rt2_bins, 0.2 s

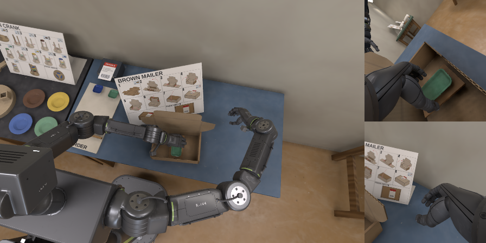R 548 -462 191, -7 50 -86, 97 25 7, 28, tips 13 19 104, 18 60 105, 4 60 105, -10 60 103, -23 62 92. L 390 -230 60, 14 2 -99, -15 99 0, 65, tips 13 0 104, 18 -78 106, 3 -78 106, -11 -78 102, -23 -77 91. Base. Camera 133 -323 1098, 35 8 -93, 25 -97 1

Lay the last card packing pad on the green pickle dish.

0 128 128 128 128 128 128 165 128 128 128 128 128 128 128 128 128 128 128 128 128 128 128 123 160 152 127 130 126 38 128 131 128 128 125 128 128 124 128 128 124 128 128 126 127 128 128 128
